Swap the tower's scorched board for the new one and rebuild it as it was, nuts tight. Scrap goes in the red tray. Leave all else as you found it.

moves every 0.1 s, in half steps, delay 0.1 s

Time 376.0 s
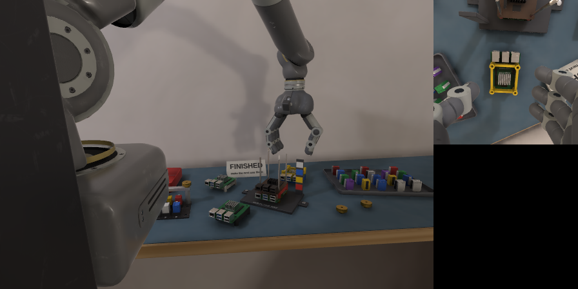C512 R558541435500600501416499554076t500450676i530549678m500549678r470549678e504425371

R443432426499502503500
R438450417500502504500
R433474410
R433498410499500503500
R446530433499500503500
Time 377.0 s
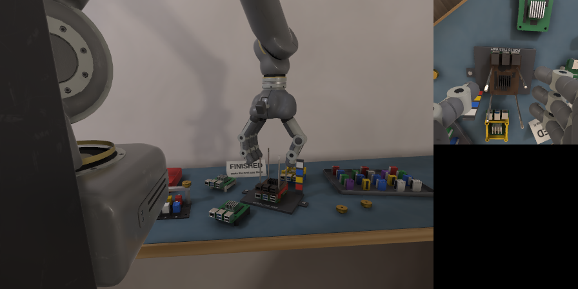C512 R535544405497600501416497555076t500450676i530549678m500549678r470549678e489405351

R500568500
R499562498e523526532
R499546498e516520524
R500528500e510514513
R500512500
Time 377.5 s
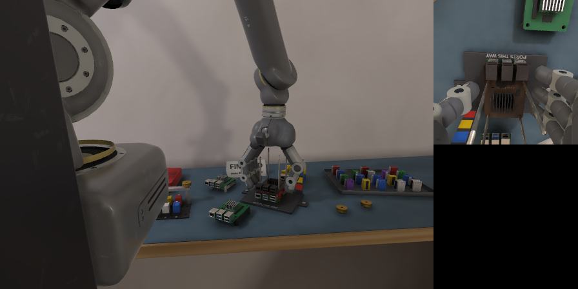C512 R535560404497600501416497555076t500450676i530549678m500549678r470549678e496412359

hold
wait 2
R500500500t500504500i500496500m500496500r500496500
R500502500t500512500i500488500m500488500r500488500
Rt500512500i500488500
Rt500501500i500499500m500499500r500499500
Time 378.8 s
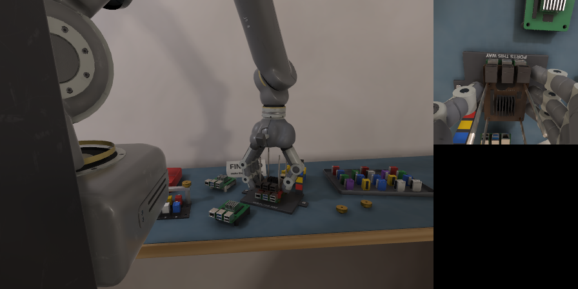C512 R535559405498600502416497555060t500458676i530541678m500541678r470541678e496412359

R500446500
R500448500r500496500
R500452500
R502458499
R500468500
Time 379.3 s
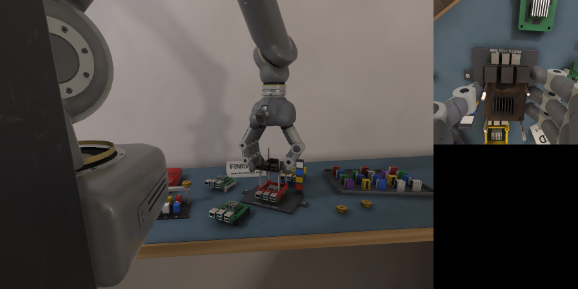C512 R535545405498600502416497555060t500457676i530541678m500541678r470541678e490406352

R500474500
R500474500
R500472500
R500470500
R500472500
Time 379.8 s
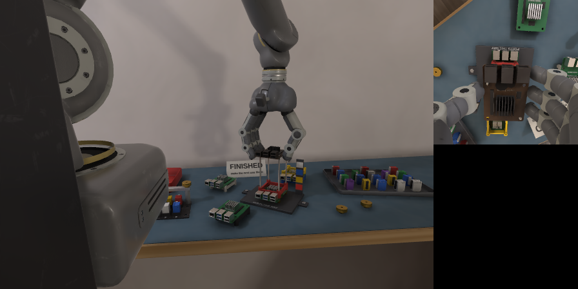C512 R535537404498600502416497555060t500457676i530541678m500541678r470541678e486403349

R501482502
hold
hold
hold
R494490500
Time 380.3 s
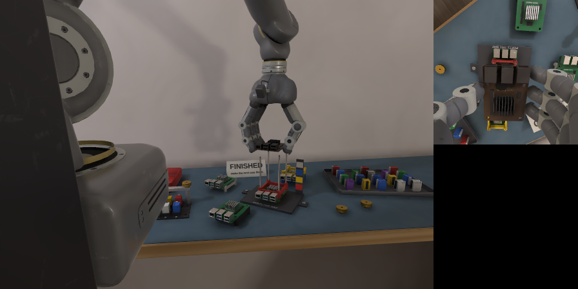C512 R535533405498600502416497555060t500457676i530541678m500541678r470541678e485402347

R484480504500498500500
R458476514500494500500
R430482525500490500500
R408492534500486500500
R395502539500484500500
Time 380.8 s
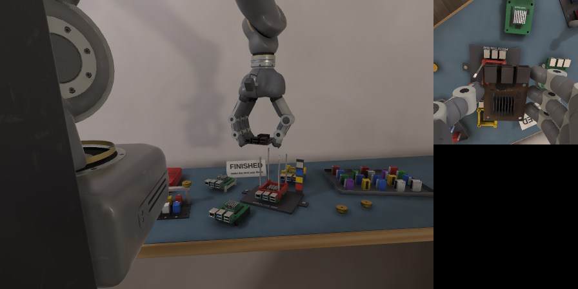C512 R527529408497600502414497551060t500457676i530541678m500541678r470541678e480400345

R391512540500484500500
R391516540501484502500
R393520540501482502500
R395524539501482502500
R393526540501482502500
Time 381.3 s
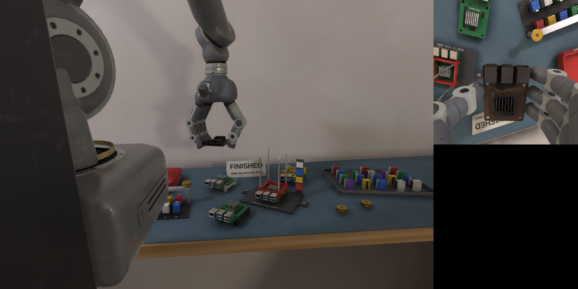C512 R497532419497600501407497537060t500457676i530541678m500541678r470541678e472399348

R392528538500482500500
R394530537500482500500
R394534537501482502500
R399536537501484502500
R401540537501484502500
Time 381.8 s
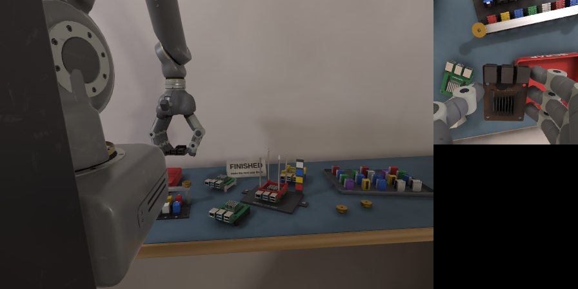C512 R467541429497600500402497520060t500457676i530541678m500541678r470541678e467402359

R412542532501486502500
R428540526502490499500
R455532517502494499500
R477524507501496502500
R494512502
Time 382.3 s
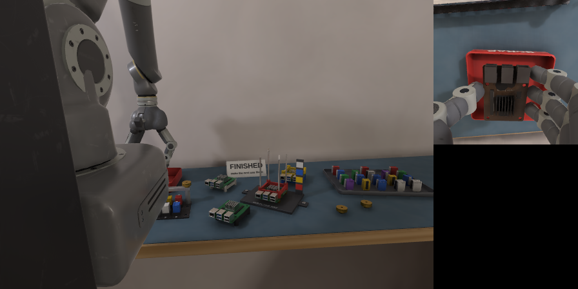C512 R446551437497600500400497509060t500457676i530541678m500541678r470541678e461410372

hold
R500498500
hold
R501502502
R500506506
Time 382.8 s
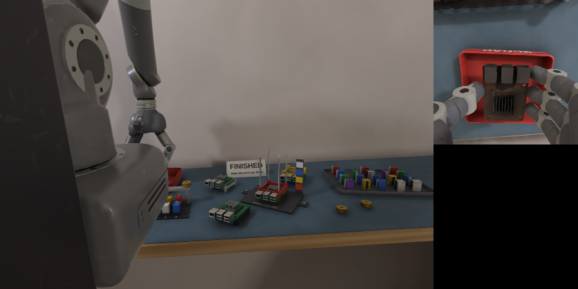C512 R445553438496600500400496509060t500457676i530541678m500541678r470541678e461410373

R499514513
R498528522
R499542524
R500548517
R500544504502500499500
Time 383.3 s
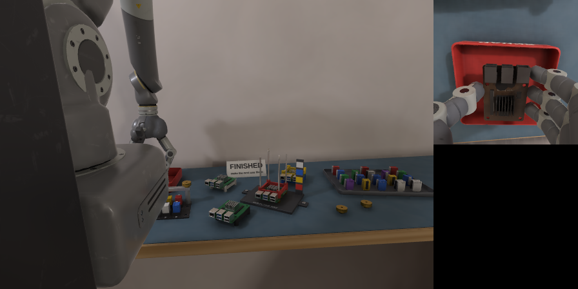C512 R444559442496600500400496509060t500457676i530541678m500541678r470541678e461415380

R500532500
R500520500
R500508500
R500502500
hold
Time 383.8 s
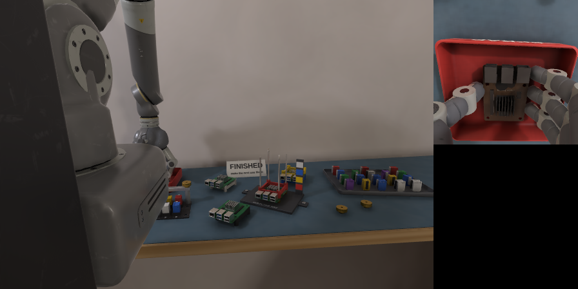C512 R444567443497600500400497509060t500458676i530541678m500541678r470541678e461420384

hold
R500502500t500504500i500498500m500498500r500498500
Rt500499500i500499500m500499500r500499500
Rt500498500i500502500m500502500r500502500
Rt500497500i500503500m500503500r500503500
R502488499t500496500i500504500m500504500r500504500
R499470498t500491500i500508500m500508500r500508500
R488448496t500485500i500514500m500514500r500514500
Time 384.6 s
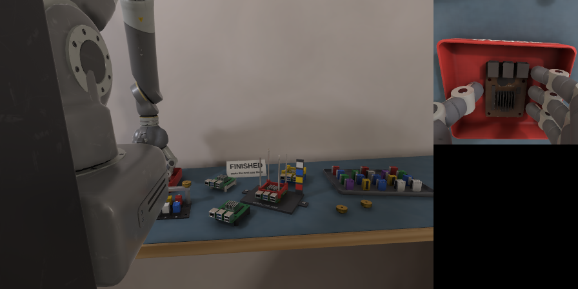C512 R444565443497600500400497509066t500454676i530544678m500544678r470544678e460419384

R469436491
R431452482
R395476472
R378494468
R377500466i500501500
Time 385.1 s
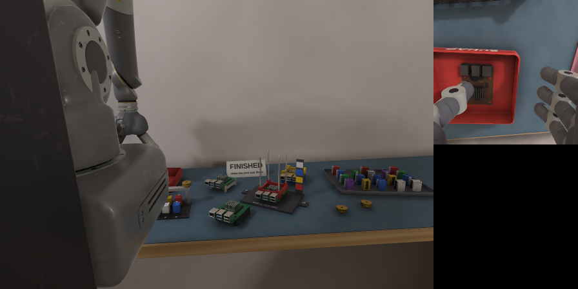C512 R426554438497600501400497509092t500441676i530557678m500557678r470557678e454412376

R379506466500498500500
R380510467
R386510472
R401510472
R430508480
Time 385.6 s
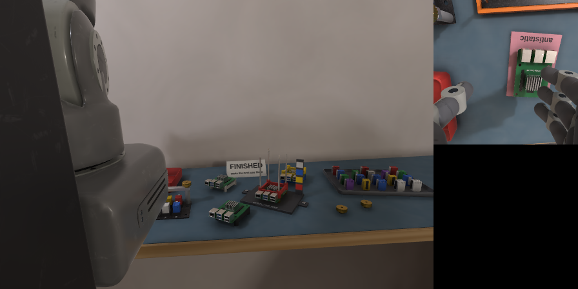C512 R394556429497600500400497508093t500441676i530557678m500557678r470557678e437414376

R459504488
R483502496
hold
R500500500
hold
R498502501t500504500i500496500m500495500r500496500
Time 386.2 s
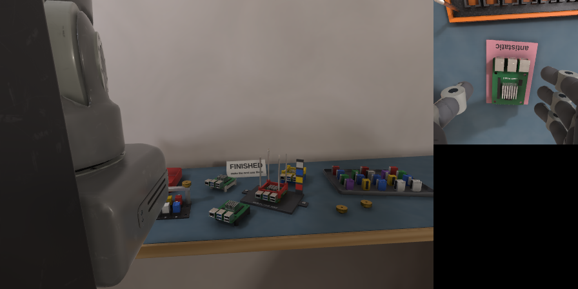C512 R386557427497600500400497508093t500441676i530557678m500557678r470557678e431416376

R492508501500502500500t500505500i500495500r500495500
R486518503m500495500
R490534502500502500500t500505500i500495500m500495500r500495500
R497546499t500504500i500495500m500495500r500495500
R500538500t500504500i500495500m500495500r500495500e482520515
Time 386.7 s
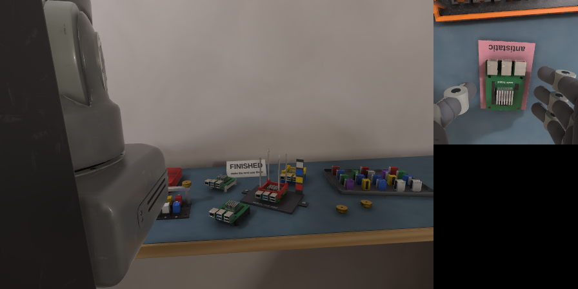C512 R384563427497600500400497509082t500446676i530552678m500551678r470552678e429418378

R500524500t500505500i500495500m500495500r500495500e488512507
R500510500t500505500i500495500m500495500r500495500e495506504
Rt500505500i500495500m500495500r500495500
Rt500505500i500495500m500495500r500495500
Rt500505500i500495500m500495500r500495500
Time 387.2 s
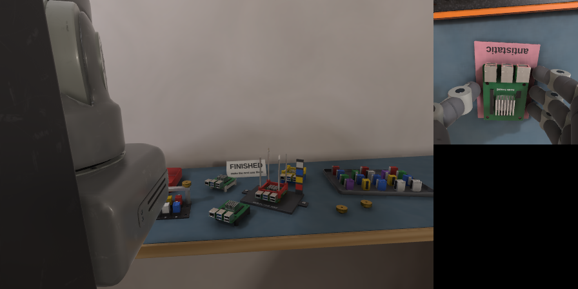C512 R384567428497600500400497509069t500452676i530545678m500544678r470545678e427422381

Rt500505500i500495500m500495500r500495500
Rt500505500i500495500m500495500r500495500
Rt500501500i500495500m500495500r500495500
Ri500499500m500499500r500499500
R500490500t500504500i500499500r500499500
R502478499t500508498i500498499m500499499r500498499
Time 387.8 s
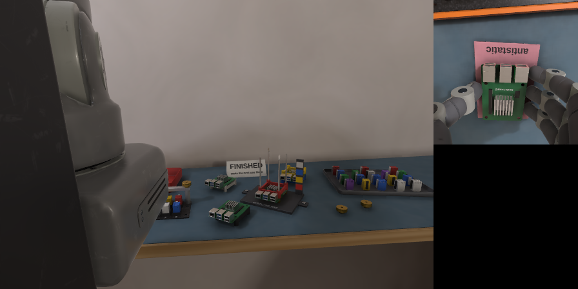C512 R384567427497600500400497509061t500454676i530539678m500539678r470539678e427421381

R510460498t500509498m500498499
R523448498500502500500i500497499m500496499r500496499
R557444491500506500500t500507499i500496499
R587446487498508501500
R607452484498508501500
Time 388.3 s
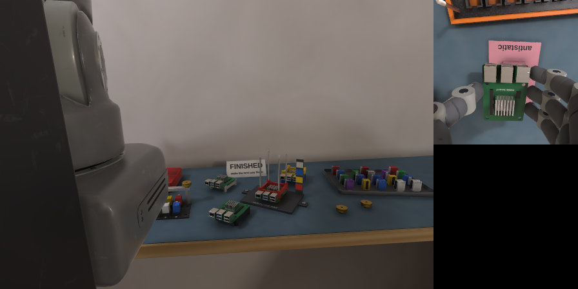C512 R390556427497600501401497511060t500457675i530540678m500540678r470540678e433414374

R616458483500510500500
R618464482499512498500
R618466482497510499500
R618468484497510499500
R620470483499512498500
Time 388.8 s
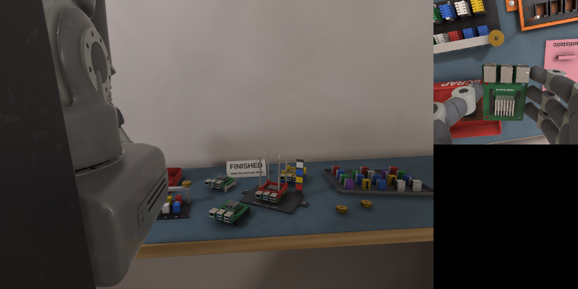C512 R421545422496600501402496521060t500456675i530540678m500540678r470540678e450402360

R619472481499514498500
R619474481497512499500
R620476483498512501500
R622478482499512498500
R622478482499512498500
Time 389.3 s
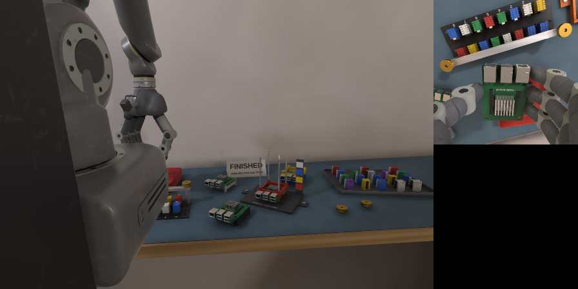C512 R454537417496600501405496532060t500456675i530540678m500540678r470540678e459397348

R620478483499512498500
R620480483499512498500
R622482482499512498500
R622486482499512498500
R621488481499512498500
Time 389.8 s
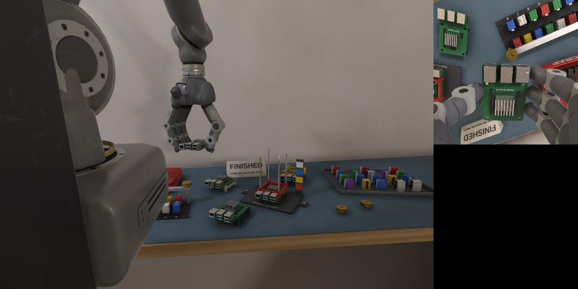C512 R488532412497600502410496542060t500456675i530540678m500540678r470540678e466396342

R621490481499512498500
R622492482499510498500
R618498484500510500500
R610506485500508500500
R583516487499506498500
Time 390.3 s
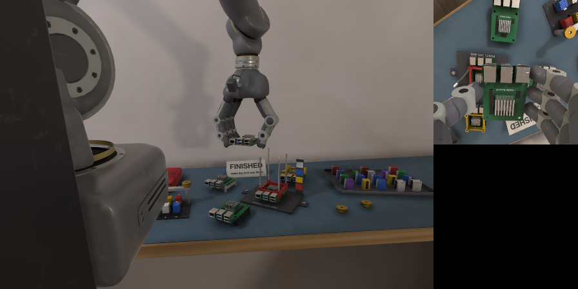C512 R522529407496600502415496552060t500456675i530540678m500540678r470540678e477399345

R554524490
R525522497501502497500
R506514500
R499510498
R498508501
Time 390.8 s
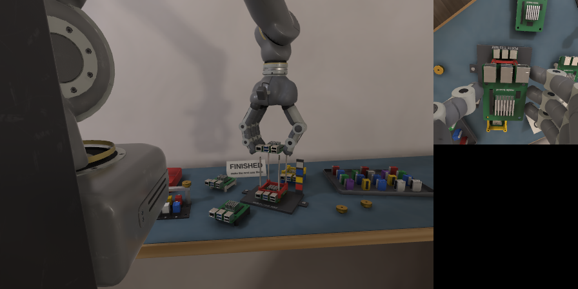C512 R535534404497600502416496555060t500456675i530540678m500540678r470540678e484402349

R498506501
hold
hold
hold
R501502502
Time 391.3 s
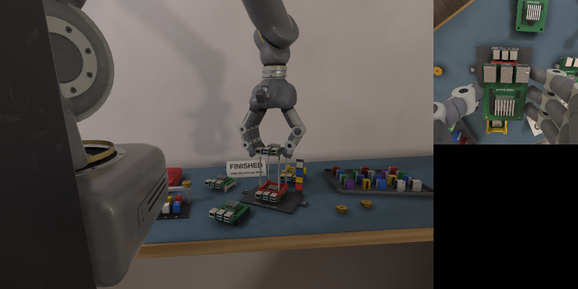C512 R535536404497600502416497555060t500456675i530540678m500540678r470540678e484402350

R500506504499500498500
R499510503
R498510501
R500508500
R500508500
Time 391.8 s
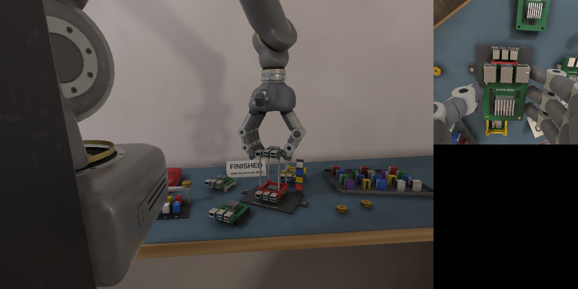C512 R535538405498600502416498555060t500456675i530540678m500540678r470540678e485403351

hold
hold
hold
R500506500
R500512500
R500518500
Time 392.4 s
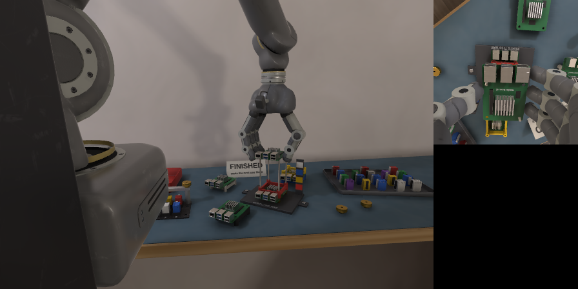C512 R535539405498600502416498555060t500456675i530540678m500540678r470540678e486404352

R500522500
R500536500
R500548500
R500552500
R499550498e517522528
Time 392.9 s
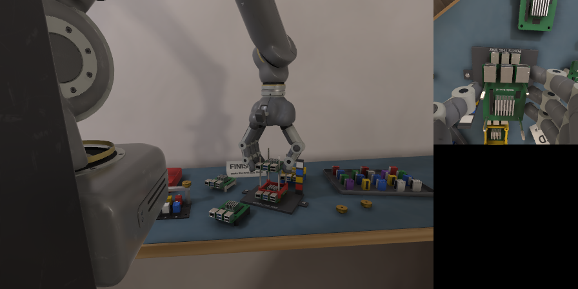C512 R535548405498600501416498555060t500456675i530540678m500540678r470540678e489407356

R499548498
R498544501
R500532500
R500518500
R500506500
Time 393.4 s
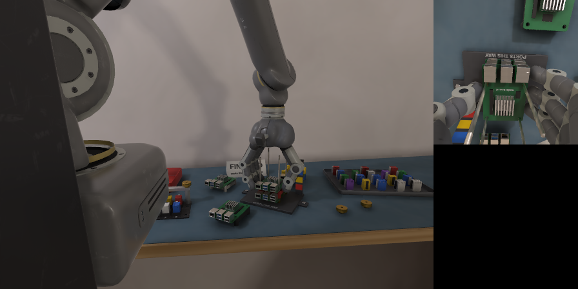C512 R535560405498600501416498555060t500456675i530540678m500540678r470540678e494413362

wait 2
R500502500t500503500i500498500m500498500r500498500
Rt500501500i500499500m500499500r500499500
Rt500498500i500502500m500502500r500502500
R500500500t500497500i500503500m500503500r500503500
R500490500t500496500i500505500m500505500r500505500
R500472500t500492500i500509500m500509500r500509500
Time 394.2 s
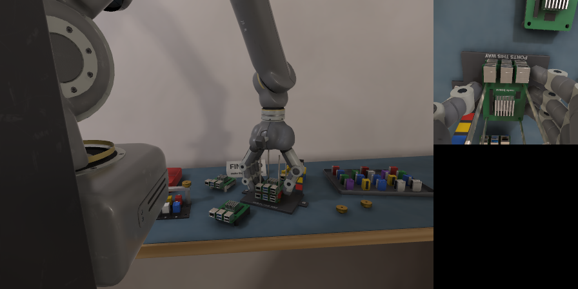C512 R535561405498600502416497555064t500454676i530542678m500542678r470542678e495413362

R500448500t500490500i500512500m500512500r500512500
R500432500r500510500
R500424500
R501422502t500497500
R508420510
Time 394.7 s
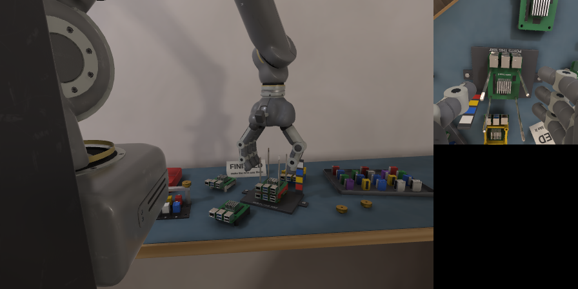C512 R535544405498600502416498554085t500445676i530554678m500553678r470554678e488406355

R518426523
R540450553498500501500
R561482579
R570512591497500499500
R570534591
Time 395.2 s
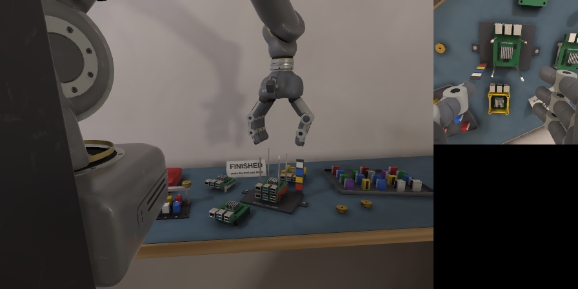C512 R545531418498600501416498554087t500444676i530554678m500554678r470554678e488406356

R562554583499500498500
R555570575
R542578559501500497500
R528576538
R514560518
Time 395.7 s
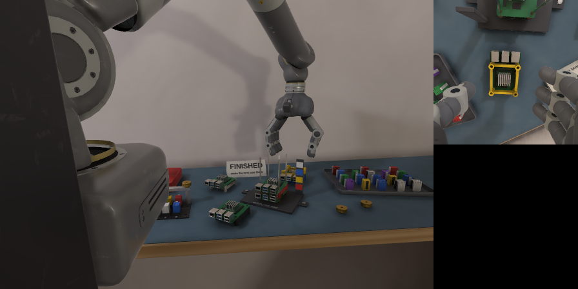C512 R560548438499600499416500555087t500444676i530554678m500554678r470554678e502427375

R505540507
R501518502
hold
hold
R500510500t500504500i500495500m500495500r500496500
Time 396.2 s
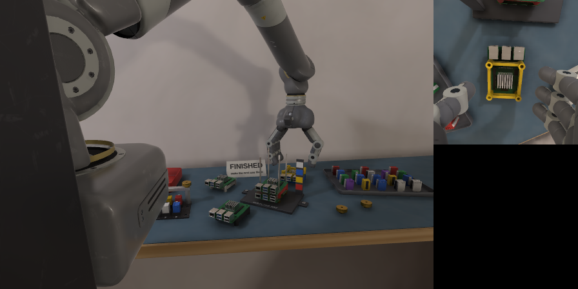C512 R562555439499600500416500555087t500444676i530554678m500554678r470554678e505433378

R500520500t500505500r500495500
R499530498t500505500i500495500m500495500
R499532498t500505500i500495500m500495500r500495500
R500526500t500505500i500495500m500495500r500495500
R500518500t500505500i500495500m500495500r500495500
